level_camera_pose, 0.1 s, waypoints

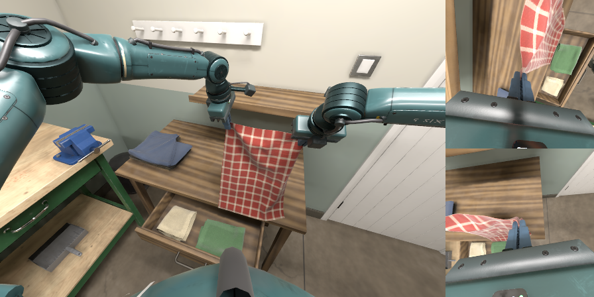R 244 308 397, 10 84 54, 98 -1 -18, 2. L 18 305 489, 20 94 26, -31 32 -90, 2. Base. Head 3 40. Camera 1439, 0 64 76, 100 0 0
R561577349510584554598499482002 L505576372520594526469532410002 B500500500 E500500

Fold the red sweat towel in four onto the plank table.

R561578351512584552598499479000 L505577374521593529469534411000 B499500500
